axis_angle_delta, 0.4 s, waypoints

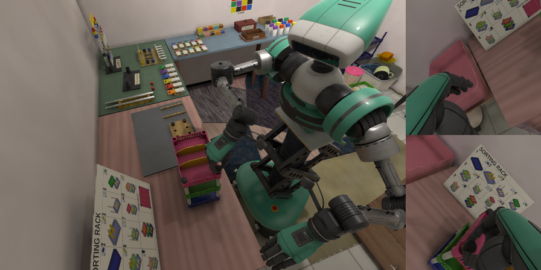R 501 127 267, 0 1 -100, 98 18 0, 9, tips 16 30 124, 16 62 125, 7 45 63, -10 43 56, -22 42 51. L 426 418 236, 0 -1 -100, -100 1 0, 96, tips 15 12 123, 21 -106 124, 4 -106 125, -13 -107 122, -28 -104 102. Base. Camera 668 486 907, -20 -62 -76, -94 35 -4

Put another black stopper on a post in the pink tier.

right position: 0.2 -0.1 -0.8; rotation: -0.24 -0.36 -0.90 0.6; gripper: 0.0; thumb: 0.1 1.0 -0.2; index: 0.1 -1.0 -0.3; middle: 0.0 0.0 0.0; ring: 0.0 -0.1 0.0; little: 0.1 0.0 0.0
left position: 0.0 0.0 -0.1; rotation: 0.65 -0.26 0.72 0.7
base: 0.0 0.0 0.0
